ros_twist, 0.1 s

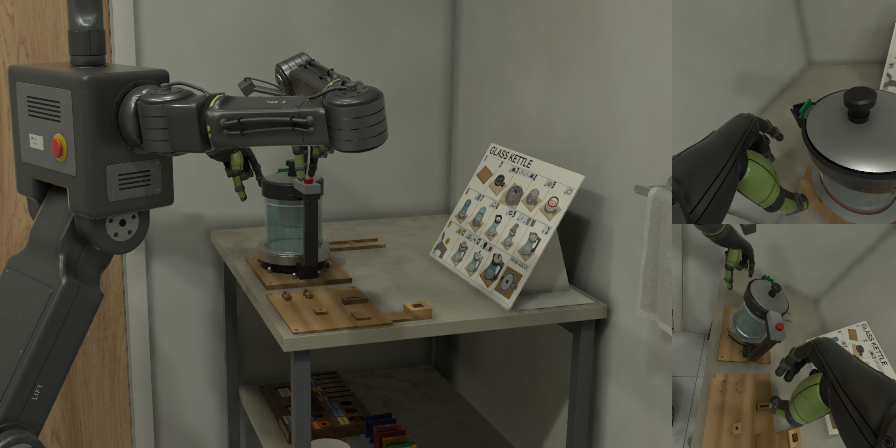R 378 -166 270, -1 1 -100, 84 54 0, 27, tips 15 26 124, 23 68 125, 6 68 125, -10 40 66, -22 39 59. L 496 147 173, 25 -23 -94, -89 -44 -12, 55, tips 16 1 124, 15 -94 125, 6 -44 74, -10 -40 66, -21 -39 60. Base. Camera -841 -1546 623, 67 71 -24, 73 -69 0

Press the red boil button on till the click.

right_twist: {linear: {x: 0.000, y: 0.000, z: 0.000}, angular: {x: 0.00, y: 0.00, z: 0.00}}
right_gripper: {position: 0.027}
right_thumb: {thumb_x: 0.000, thumb_y: 0.000, thumb_z: 0.000}
right_index: {index_x: 0.000, index_y: 0.000, index_z: 0.000}
right_middle: {middle_x: 0.000, middle_y: 0.000, middle_z: 0.000}
right_ring: {ring_x: 0.000, ring_y: 0.000, ring_z: 0.000}
right_little: {little_x: 0.000, little_y: 0.000, little_z: 0.000}
left_twist: {linear: {x: -0.018, y: -0.004, z: -0.236}, angular: {x: 0.00, y: -0.05, z: 0.22}}
left_gripper: {position: 0.055}
left_thumb: {thumb_x: 0.000, thumb_y: 0.000, thumb_z: 0.000}
left_index: {index_x: 0.000, index_y: 0.000, index_z: 0.000}
left_middle: {middle_x: 0.000, middle_y: 0.000, middle_z: 0.000}
left_ring: {ring_x: 0.000, ring_y: 0.000, ring_z: 0.000}
left_little: {little_x: 0.000, little_y: 0.000, little_z: 0.000}
cmd_vel: {linear: {x: 0.000, y: 0.000}, angular: {z: 0.00}}
